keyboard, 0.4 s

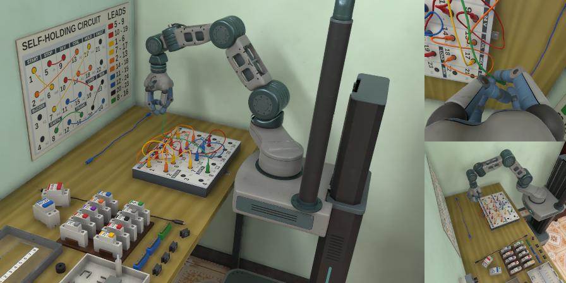R -157 766 1664, 3 100 -5, -56 6 83, 5, tips 0 28 121, 10 0 156, 0 52 159, -10 0 156. Base. Camera 870, 3 47 88, 100 -6 0

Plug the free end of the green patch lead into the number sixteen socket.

> d78 r17 s49 i1 q31 j1 x5 middle 0 -4 0
